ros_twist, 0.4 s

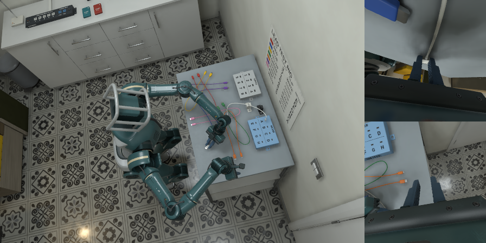R 521 -358 169, 43 0 -90, -1 -100 -1, 25. L 409 -135 16, -57 -31 -76, 46 -89 1, 15. Base. Camera 402 -697 1699, -6 41 -91, 97 -20 -16

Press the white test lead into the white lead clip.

right_twist: {linear: {x: 0.000, y: 0.000, z: 0.000}, angular: {x: 0.00, y: 0.00, z: 0.00}}
right_gripper: {position: 0.025}
left_twist: {linear: {x: 0.005, y: 0.014, z: 0.090}, angular: {x: -0.06, y: -0.21, z: -0.06}}
left_gripper: {position: 0.000}
cmd_vel: {linear: {x: 0.000, y: 0.000}, angular: {z: 0.000}}
